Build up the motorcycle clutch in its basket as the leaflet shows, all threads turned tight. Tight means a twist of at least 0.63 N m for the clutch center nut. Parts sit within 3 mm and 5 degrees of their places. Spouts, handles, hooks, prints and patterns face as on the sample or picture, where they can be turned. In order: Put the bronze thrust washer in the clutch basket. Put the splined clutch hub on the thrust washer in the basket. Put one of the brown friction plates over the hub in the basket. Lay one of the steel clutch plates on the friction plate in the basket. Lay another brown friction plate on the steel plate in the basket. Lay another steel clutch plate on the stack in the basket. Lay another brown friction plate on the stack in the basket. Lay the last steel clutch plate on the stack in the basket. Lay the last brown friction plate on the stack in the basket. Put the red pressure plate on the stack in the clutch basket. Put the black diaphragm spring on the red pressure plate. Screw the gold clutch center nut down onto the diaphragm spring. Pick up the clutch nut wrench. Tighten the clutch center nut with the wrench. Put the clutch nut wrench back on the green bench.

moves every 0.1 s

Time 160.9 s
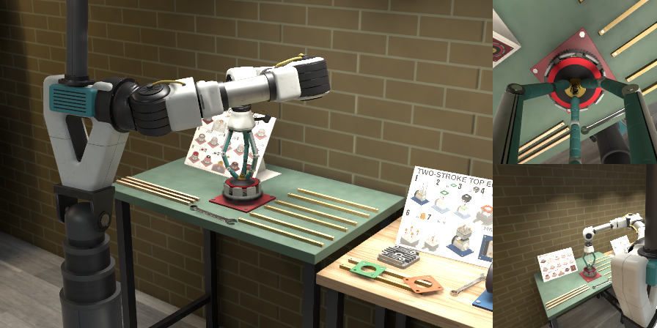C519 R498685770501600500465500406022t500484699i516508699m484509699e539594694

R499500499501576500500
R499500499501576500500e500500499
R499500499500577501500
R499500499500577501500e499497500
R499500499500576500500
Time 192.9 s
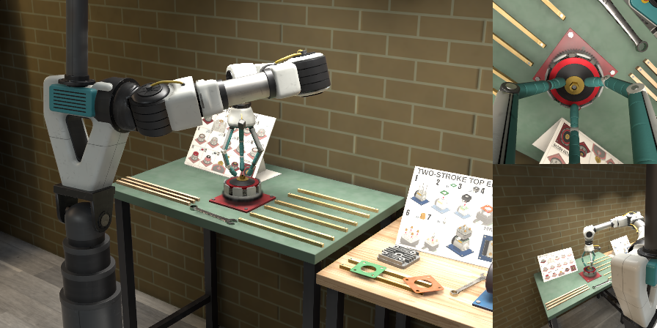C519 R498682770501600500410500544040t500476700i521512700m473515700e538591693

R499493500500486500500
hold
hold
hold
hold
Rt500493502i506503502m494504502
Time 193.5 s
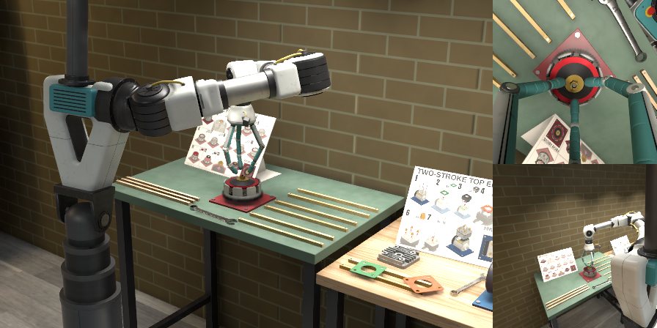C519 R498680770500600500405500533036t500476700i521512700m479512700e538591693

Rt500471505i525514505m476514505
Rt500451504i546526504m454526504
Rt500441498i552530498m448530498
Rt500458494i537522494m463522494
Rt500479495
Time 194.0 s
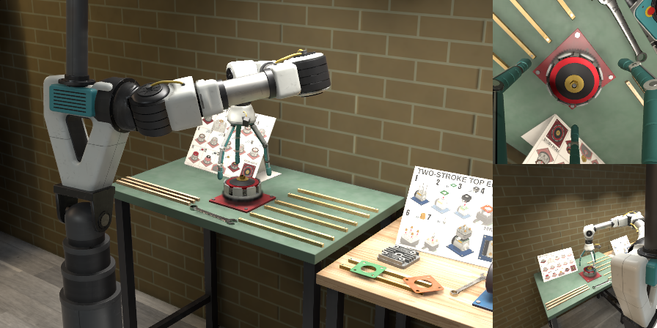C519 R498680770500600500405500533168t500409701i578545702m422545702e538591693

hold
hold
R498497499501499499500t500502500i498499500m501499500
R497496498502496499500t500508500i493496500m506496500
R495494495503488498500t500512500i489493500m510494500
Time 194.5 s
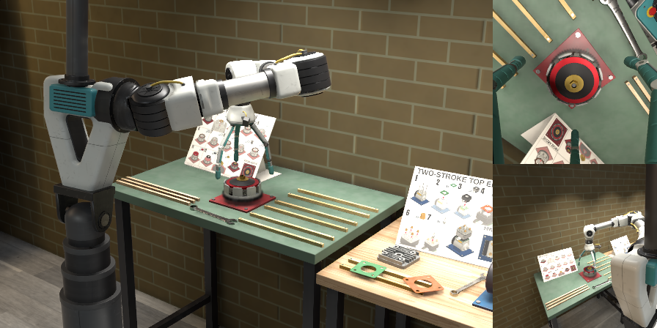C519 R497680769501600502405501530168t500410700i578545700m422545700e539591692

R493493491504479497500t500512500i490494500m510494500e502496486
R491493487505467495500t500512500i490494500m510494500
R488493484506456493500t500512500i490494500m510494500
R485495480504446492500t500512500i490494500m510494500
R484495479503440490500t500512500i490494500m510494500e503502477
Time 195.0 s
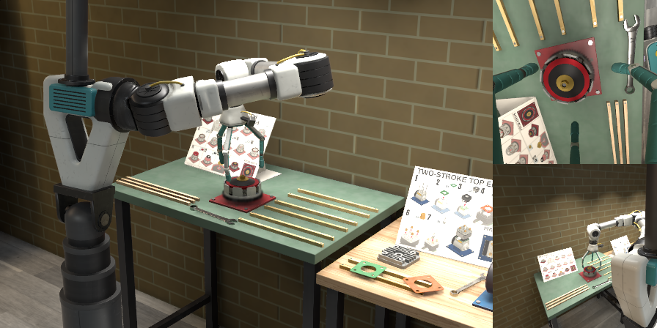C519 R494678764506599511404508474128t500430700i561535699m439536700e539590686

R484496478501437490500t500512500i490494500m510494500e501501481
R483497478499436490500t500512500i490494500m510494500e501499483
R483499478497436490500t500512500i490494500m510494500
R484501479496435490500t500512500i489494500m510494500
R484503479495435490500t500512500i489494500m510494500
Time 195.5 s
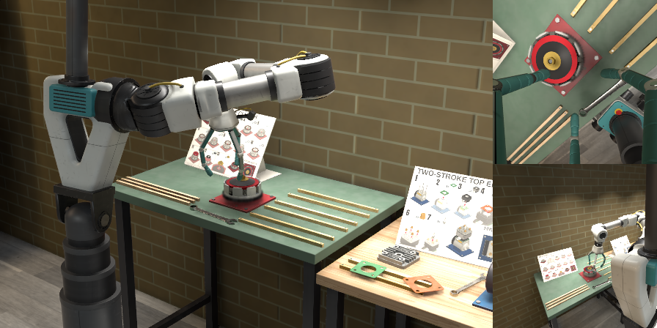C519 R488677755508598516466517408090t500450700i544526699m455526700e540590680

R484505479494435490500t500512493i489494497m510494500e501504492
R484507479494436491500t500512482i490494486m510494490e500503494
R484509480493436492500t500512471i490494476m511494480e500500495
R484511479492436493500t500511476i490494473m510494470
R484513480491436495500t500511487i491495482m509495478
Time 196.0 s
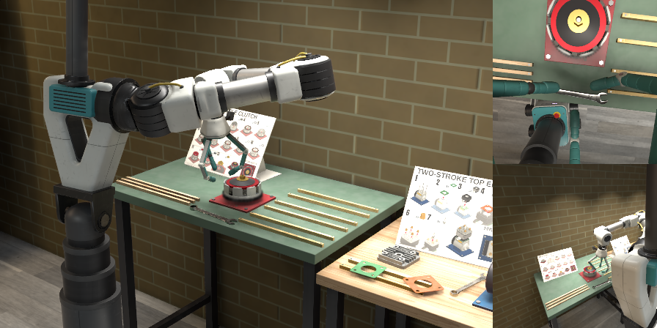C519 R481681746506599513556507418046t500471669i525515671m474515673e540590679

R485513482491438497500t500511497i491495492m508495489
R486513483491443499500t500505500m508495498e501505501
R489511486492453500500t500504500i496497500m505497500e500504502
R491510490492464501500t500502499i499499499m501500499
R494507494494477501500t500506497i495497497m504498497
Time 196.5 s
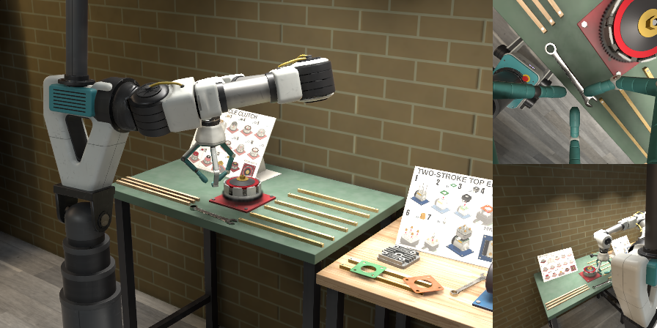C519 R476687740501600503597499475028t500481667i518510667m481511667e540592681

R497505496496487502500t500501500i499500500m501500500
R498502498498494501500t500499501
hold
hold
Rt500499500
hold
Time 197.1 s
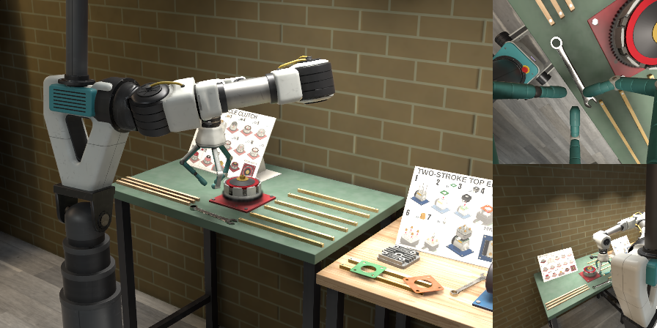C519 R476688739500600500599500483027t500480667i517510667m483510668e540593682

hold
R499498500
hold
R499501500
R498508500
R498517500
R498523500
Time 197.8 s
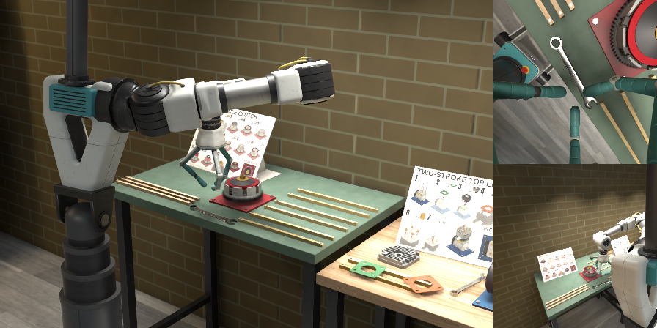C519 R476690739500600500598500483027t500480667i517510667m483510668e540594683

R499522500
R499518499
R499510499
hold
hold
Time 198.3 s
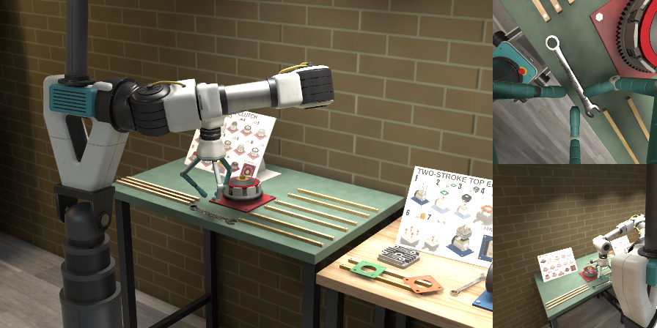C519 R476697739500600500599500483027t500480667i517510667m483510668e541597685

hold
R498504499
R498509499499501501500
R498516499498501502500e500505502
R498520499498501502500e500508503
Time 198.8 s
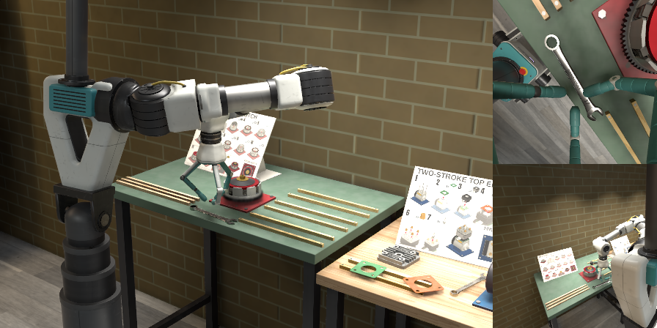C519 R476701738499600499598501482027t500480667i517510667m483510668e541599686

R498522499498501502500
R498522498498501502500
R498518498498501501500
R498514499
R498510499
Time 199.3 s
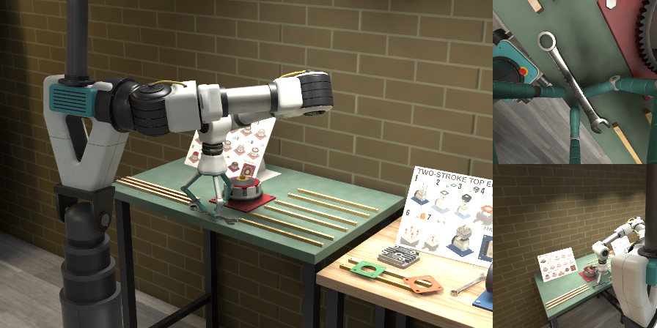C519 R475709738497600496598502481027t500480667i517510667m483510668e541602688

R499508499
R499506499
R499505500
hold
R499501500
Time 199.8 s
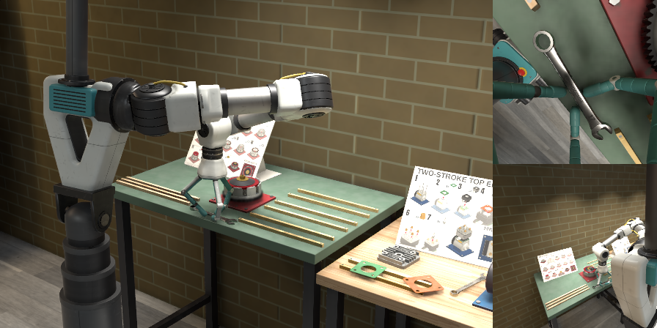C519 R475712738497600496598502481027t500480667i517510667m483510668e541604689

R499499499500500500500
Rt500503500i498499500m502498500
Rt500505500i496498500m504497500
R499499500t500505500m504497500
Rt500505500i496498500m505498500
Rt500505500i501500500m505498500
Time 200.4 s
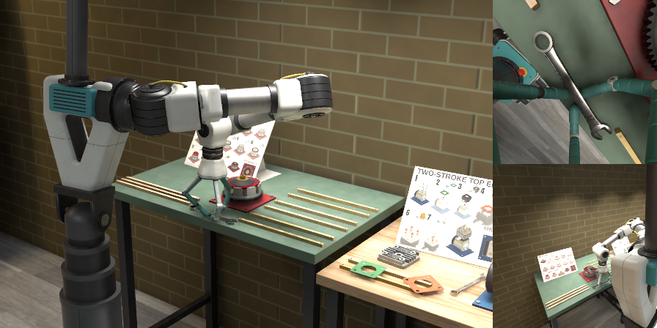C519 R475712738497600496598502481019t500485668i514509668m487507668e541604689

Rt500505500m505498500
Rt500505500m505498500
Rt500505500m505498500
Rt500505500m505498500
Rt500506500m505498500
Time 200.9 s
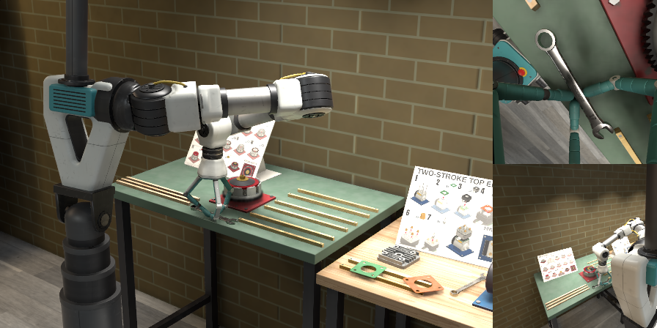C519 R475712738497600496598502481011t500492668i517510668m493504668e541604689

Ri499499499m505498499
Rt500502498i496497498m503499497
Rt500504496i491495496m506497495
Rt500507494i488493494m509495493
hold
Rt500505497i491494496m508496495
Rt500502499i495497499m505498498
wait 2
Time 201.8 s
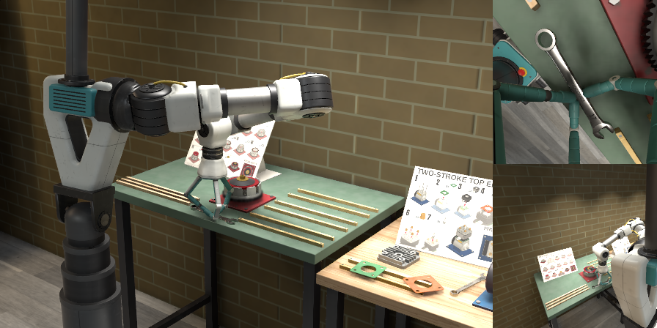C519 R475712738497600496598502481008t500495666i517510667m494502667e541604689

hold
R499498500
R498497500
R498496500
R498493500
R499490500
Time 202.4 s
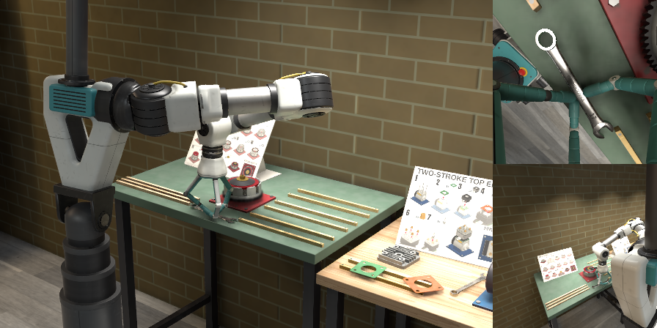C519 R475711738497600496598502481008t500495666i517510668m494502668e541603689

R499487500i494497497
R499485499
R498484499
R498485500
hold
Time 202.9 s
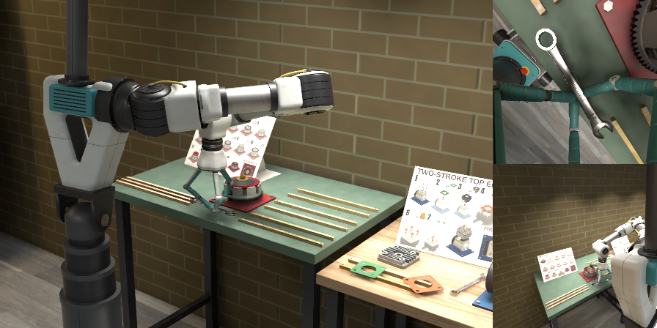C519 R475705738497600496598503481008t500495666i517510668m494502668e541601687

R499495500
hold
hold
R499493500500499500500
R499486501500496500500e500491495
R500475503501489500500
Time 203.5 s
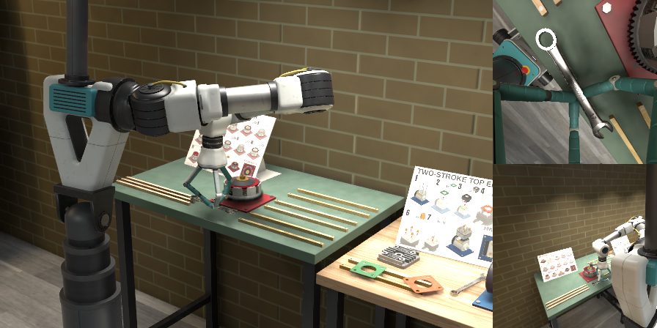C519 R476703738497600496598503482008t500495666i517510668m494502668e541600686

R501468506502481500500
R503468510502469500500
R505472514503457500500
R507481518503447500500e498493500
R508489520504441499500e499496501
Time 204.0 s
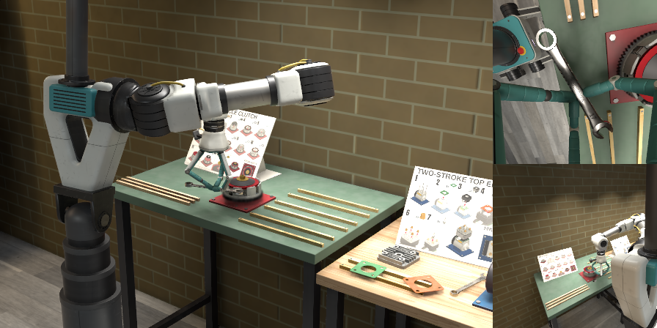C519 R477692743498600498596503529008t500495666i517510668m494502668e540595685

R507495520504439498500e500498503
R507498519504442498500e500499502
R506499516503450498500
R504500512502461498500
R502503507501473499500
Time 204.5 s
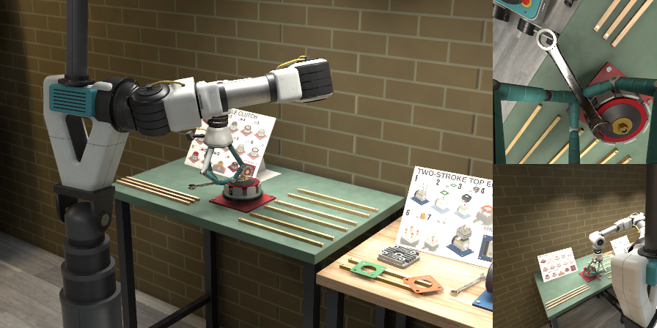C519 R481691750499600502552499585008t500495666i517510668m494502668e540594687

R501504505501484499500
R500505502
R499504501
R499503500500499500500
hold
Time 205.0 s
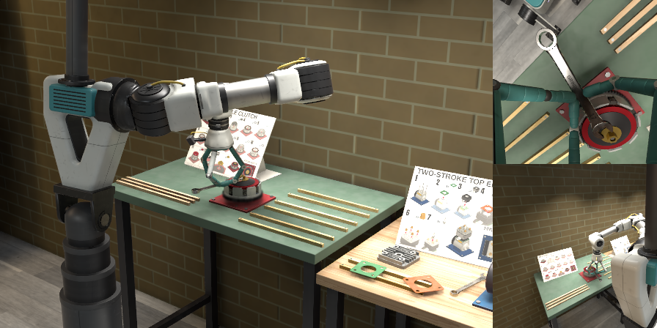C519 R481693752500600503535497594008t500495666i517510668m494502668e540595688

hold
hold
R499498501499500498500
R501498503497500497500
R501498504497500496500
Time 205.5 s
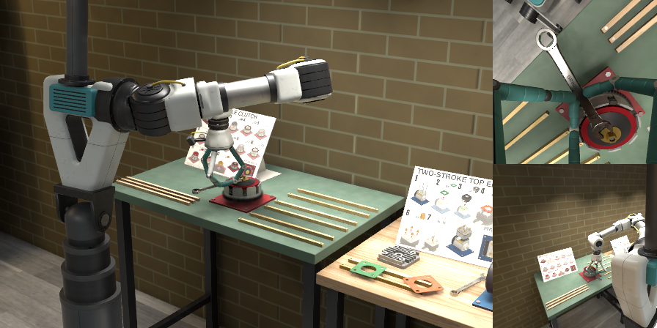C519 R482693752502600501534499594008t500495666i517510668m494502668e540595690

R501499503
R500499502500500500500
R500498501503500504500
R500498501504500506500
R501498500505500507500
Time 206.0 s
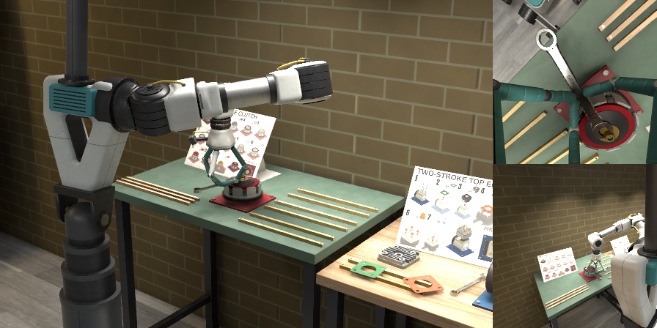C519 R482693753500600502534498594008t500495666i517510668m494502668e540595689

R500498501
R500498501501500501500
R499499502498500497500
R499499502496500494500e496492519
R499499502496500494500
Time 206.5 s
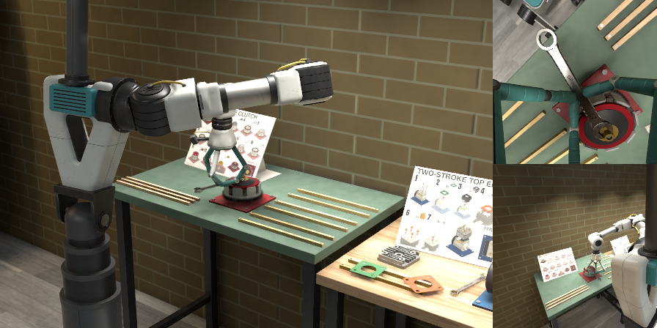C519 R483694754500600502534498594008t500495666i517510668m494502668e540596688

hold
R500498502500500500500
R502498502501500502500
R503498504
R503499505501500501500
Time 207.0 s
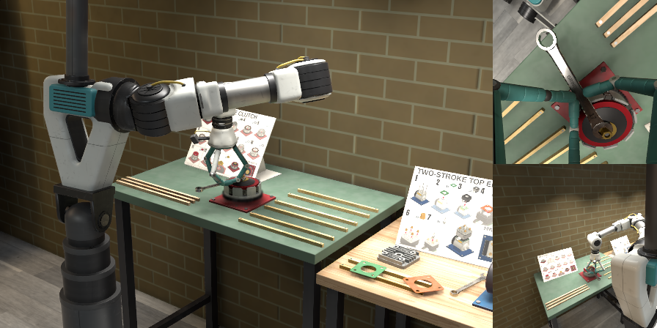C519 R484693755500600501534499594008t500495667i517510668m494502668e539595690

R502499505
R502499504
hold
hold
hold
R496498503500505500500
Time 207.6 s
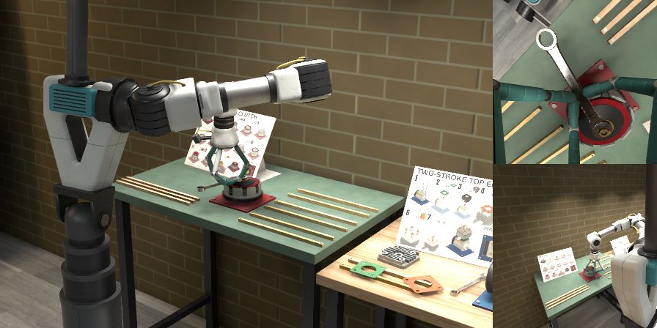C519 R485694756500600502534498594008t500495667i517510668m494502668e540595690

R494498505500510500500m505499497
R491498509500515500500
R491499510500518500500
R490498512500518500500
R491498512500516500500t500504498
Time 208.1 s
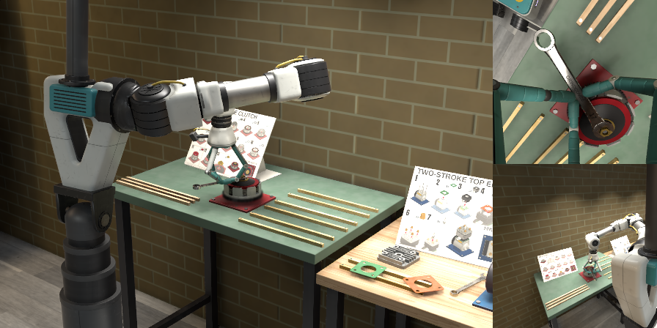C519 R483694759500600502552499585008t500494667i517509668m494502668e539595695

R493498509500510500500m505499497
hold
R497498503501502500500
hold
hold
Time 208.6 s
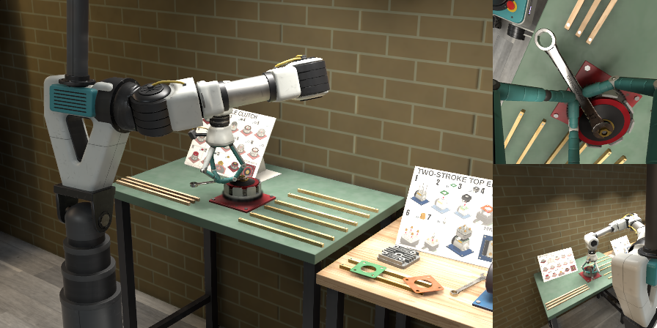C519 R481694761500600502560499580008t500494667i516509668m494502668e538595697

hold
R496498504500503499500e499498503
R495498506500506499500e498498506
R494498509500510500500e497496508
R494498511500512500500e497498509
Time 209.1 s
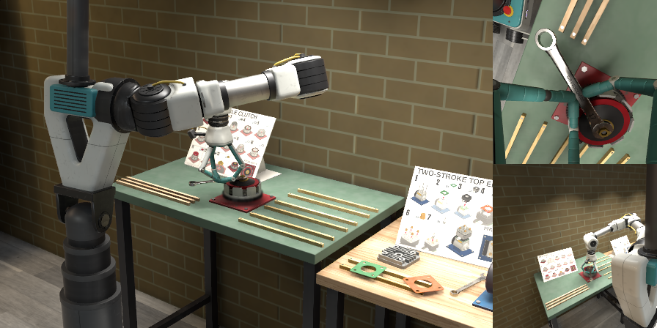C519 R481694762500600502565498576008t500495667i516509668m494502668e538594699

R495498511500513500500
R495498509500511500500
R496498507500507500500
hold
hold
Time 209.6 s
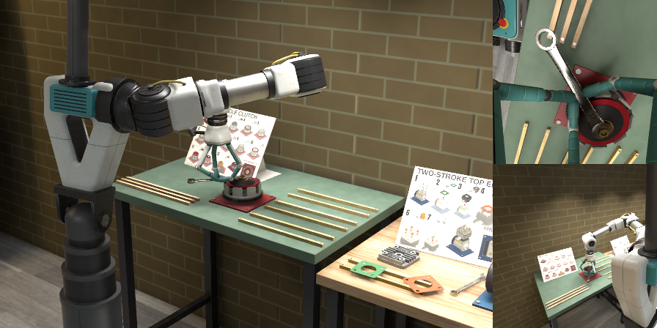C519 R480694764500600502574499567008t500494667i516509668m494502668e537593701

hold
R497498505500504499500
R497498507500507499500
R497498510500511500500
R497498511500513500500
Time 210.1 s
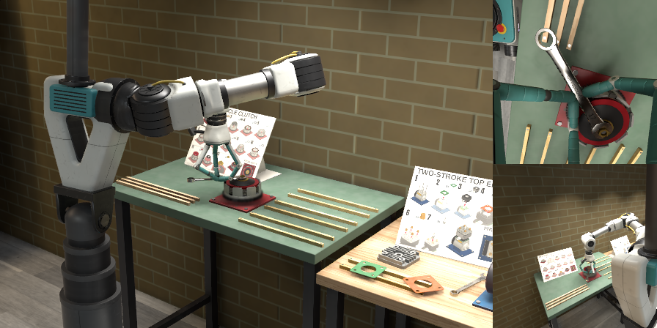C519 R479694766500600502579498561008t500494667i516509668m494501668e536593703

R497498511500513500500
R497498510500511500500
R498498508500507500500
hold
hold
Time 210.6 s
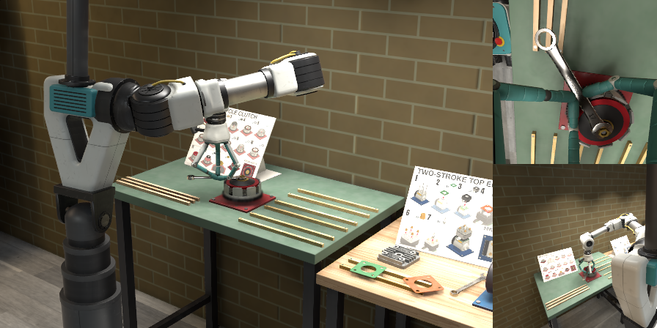C519 R479694768500600502586499551008t500494667i516509668m494502668e535593705

hold
R499498505500504499500
R499498507500507499500
R499498510500511500500
R499498512500513500500
R499498512500513500500
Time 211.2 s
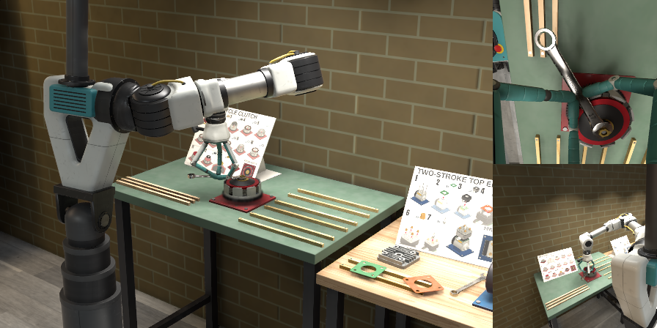C519 R479694770501600502591499542008t500494667i516509668m494501668e535594707

R500498511500511500500
R500498508500507500500
R500498506500504500500
hold
hold
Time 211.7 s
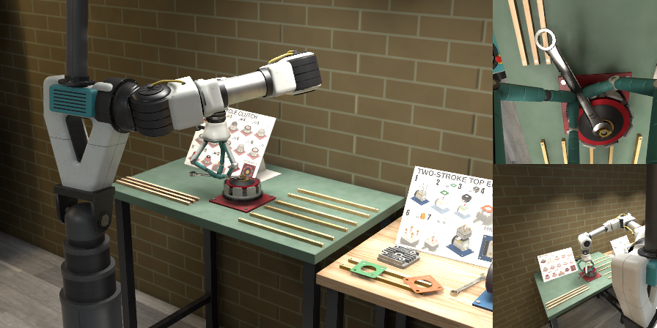C519 R479694772501600502595499532008t500494667i516509668m494501668e534594708

hold
R500498505500503500500e498497502
R500498508500507500500e498497503
R501498510500511499500
R502498512500513499500
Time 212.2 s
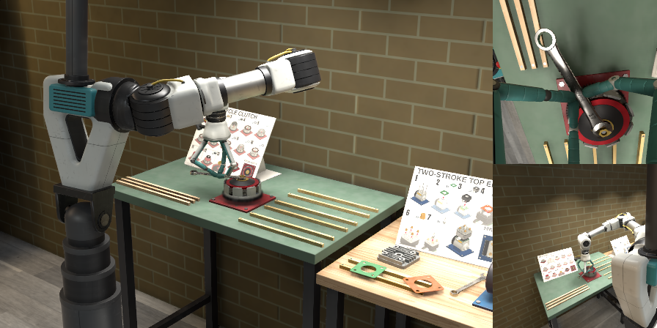C519 R479694773501600502597498524008t500494667i516509668m494501668e534593709

R502498512500513500500
R502498511500512500500
hold
hold
hold
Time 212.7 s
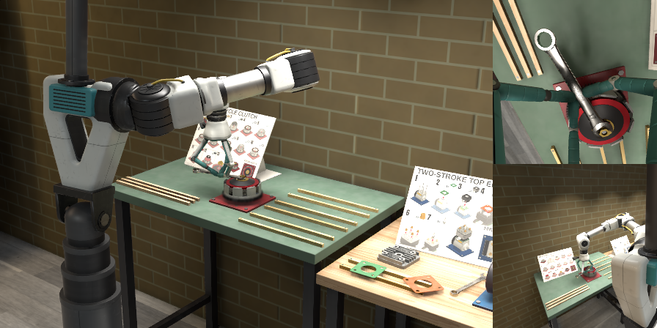C519 R480694776502600501599498512008t500494667i516509668m494502668e533593711

hold
R501498506500504500500
R502498508500507500500
R504498510500511500500
R504498511500513500500
R505498511500513500500
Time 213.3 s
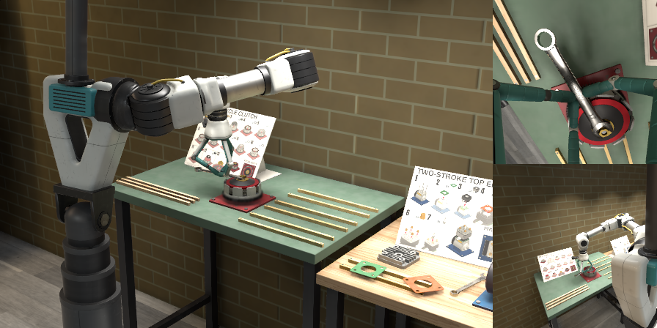C519 R480694777501600501600499502008t500494667i516509668m494501668e533593712

R505498510500511500500
R504498508500508500500
hold
hold
hold
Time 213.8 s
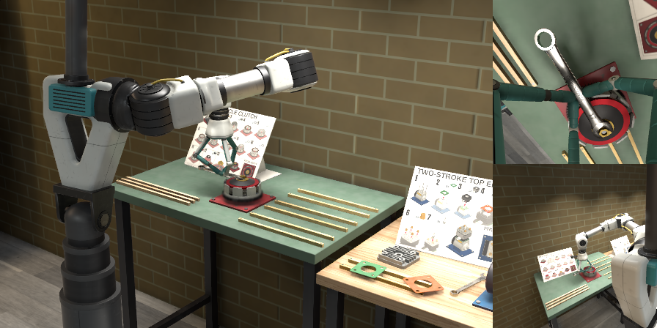C519 R481694779501600501600499491008t500494667i516509668m494501668e532593712

R503498505500503500500
R504498507500507500500
R506498509500511500500
R507498510500513499500
R507498510500513499500
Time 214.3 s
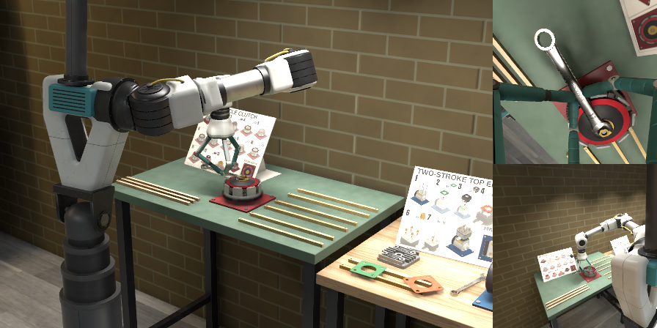C519 R482694781501600501598499482008t500494667i516509668m494501668e532593713

R507498509500511500500
R505498507500508500500
R504498505
hold
hold
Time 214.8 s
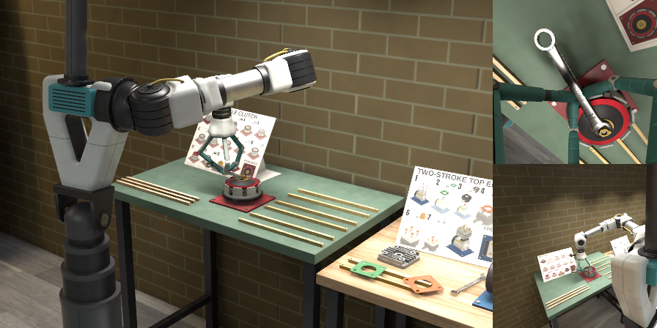C519 R483694782502600501596498472008t500494667i516509668m494501668e532593714

R504498505500503500500e500499500
R506498506500506500500e499497501
R508498508500510500500
R509498508500513500500
R509498508500513500500
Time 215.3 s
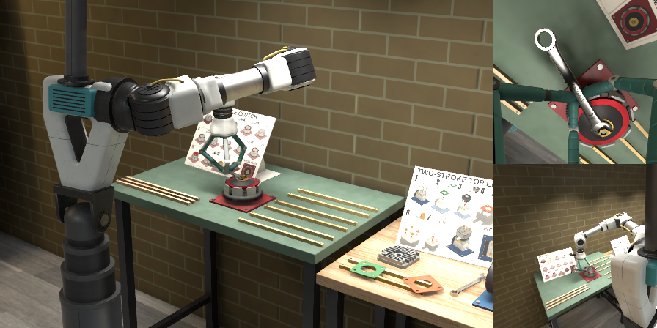C519 R484694784502600501593498463008t500494667i516509668m494501668e531592714

R509498507500511500500
R507498506500507500500
R505498504500504500500
hold
hold
